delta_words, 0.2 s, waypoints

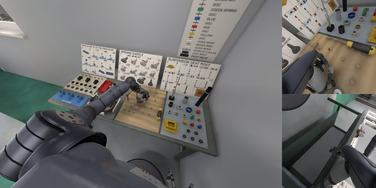R 233 746 -12, 52 30 80, -86 22 47, 96, tips 15 -12 123, 21 106 124, 4 106 125, -13 107 122, -28 104 102. L 23 612 454, 0 95 -31, -79 -19 -58, 9, tips 18 -29 107, 18 -62 108, 6 -44 65, -10 -42 58, -22 -41 52. Head 32 49. Camera 1449, 0 75 66, 100 0 0

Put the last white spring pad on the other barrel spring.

R right 0t500500500r500500500 L left 28 up 38 near 2 tipaway 2 close 9t500490495i502511495m500499498r500499499l500500499
